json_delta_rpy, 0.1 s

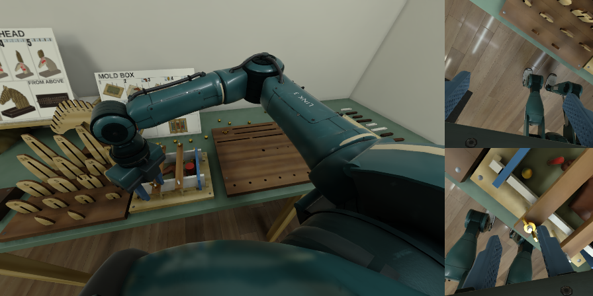R 384 3 89, 1 0 -100, 56 -83 0, 43. L 438 324 298, 0 0 -100, 0 -100 0, 110. Base. Head -31 43. Camera 100 -44 441, 62 -38 -68, -52 -85 0

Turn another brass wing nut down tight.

{"right": {"position": {"x": -1.6, "y": 0.8, "z": 0.2}}}
